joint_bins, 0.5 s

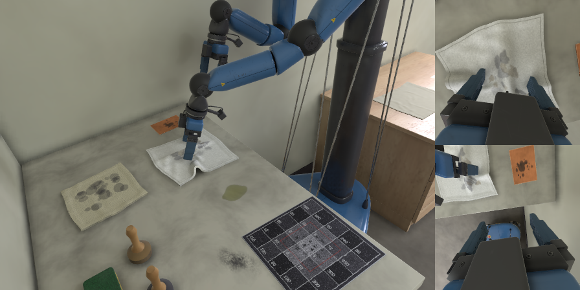R joints -2 -4 127 0 -105 0, 446 -203 1047, 31 1 -95, 3 -100 0, 94. L joints -26 37 42 0 -59 0, 646 -58 907, 31 -15 -94, -44 -90 0, 94. Torso joints 817. Camera 949 704 1478, -39 -72 -58, -84 54 -10

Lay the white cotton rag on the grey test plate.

128 129 127 128 128 128 255 128 134 108 128 141 128 254 128
